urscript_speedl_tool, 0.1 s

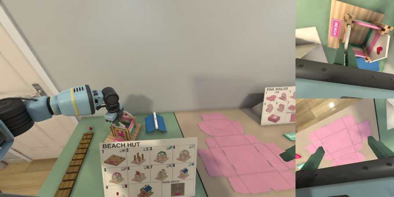R 489 329 124, 1 100 1, -100 1 10, 110. L -182 490 381, 0 100 0, 28 0 96, 5. Base. Head 5 38. Camera 661, 0 62 79, 100 0 0

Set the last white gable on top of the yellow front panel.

speedl(in_tool([0.000, 0.000, 0.000, 0.00, 0.00, 0.00]), a=5) # right
rq_move(0) # right
speedl(in_tool([0.000, 0.000, 0.023, 0.00, 0.00, 0.00]), a=5) # left
rq_move(255) # left
set_base([0.000, 0.000, 0.00])
set_head([0.00, 0.00])
